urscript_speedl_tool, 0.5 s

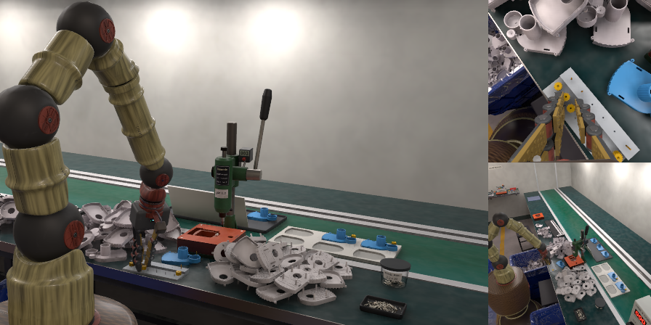R -255 564 1426, -17 95 27, 86 1 51, 17. Base. Camera 596, 1 20 98, 100 -3 0

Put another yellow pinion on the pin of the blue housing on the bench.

speedl(in_tool([0.000, 0.000, 0.000, -0.01, 0.00, -0.01]), a=5)
rq_move(254)
set_base([0.000, 0.000, 0.000])
